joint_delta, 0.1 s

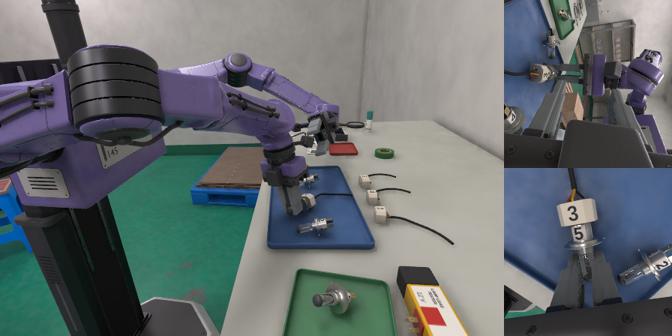R joints 106 13 66 90 73 79 -7, 517 11 34, 19 1 -98, 86 -49 16, 15. L joints 106 40 39 67 58 -100 -18, 569 172 142, -14 -98 -11, -35 -6 93, 52. Torso joints 660. Camera 571 -573 382, -22 90 -38, 97 21 -7

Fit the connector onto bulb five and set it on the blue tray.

R498502502500502498499523
